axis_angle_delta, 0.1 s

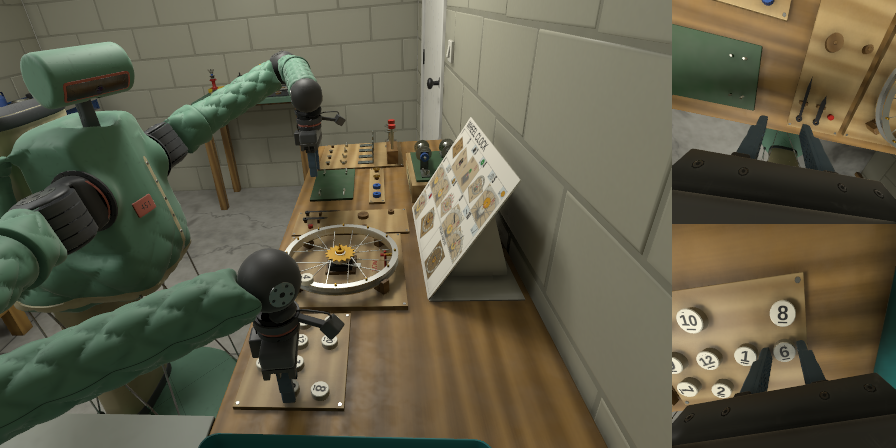R 613 -497 16, 0 0 -100, 12 -99 0, 36. L 572 165 129, 0 0 -100, 2 -100 0, 45. Base. Camera 780 -947 559, -13 87 -48, 99 10 -8

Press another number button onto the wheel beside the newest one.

right position: 0.0 0.0 0.0; rotation: 0.70 0.72 0.01 0.1; gripper: 0.0
base: 0.0 0.0 0.0
